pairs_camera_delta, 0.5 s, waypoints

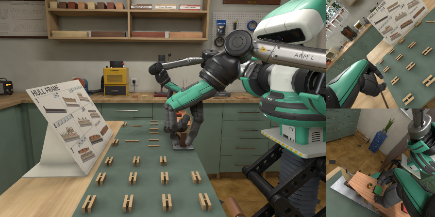R 69 -10 1152, 1 97 23, 100 -2 4, 31, tips 15 23 124, 23 69 125, 6 70 125, -10 41 59, -22 41 54. L 42 69 491, -1 98 19, 99 3 -13, 4, tips 16 -33 124, 16 -60 125, 7 -44 74, -10 -40 66, -21 -39 59. Base. Camera 335, 1 -98 -19

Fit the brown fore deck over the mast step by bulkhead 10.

R: position x=+2 y=-77 z=-16 grip=-1 thumb thumb_x=+0 thumb_y=+1 thumb_z=+0 index index_x=+0 index_y=+0 index_z=+0 middle middle_x=+0 middle_y=+0 middle_z=+0 ring ring_x=+0 ring_y=-1 ring_z=+4 little little_x=+1 little_y=-2 little_z=+4 | L: position x=+0 y=+0 z=+0 thumb thumb_x=+0 thumb_y=+0 thumb_z=+0 index index_x=+0 index_y=+0 index_z=+0 middle middle_x=+0 middle_y=+0 middle_z=+0 ring ring_x=+0 ring_y=+0 ring_z=+0 little little_x=+0 little_y=+0 little_z=+0
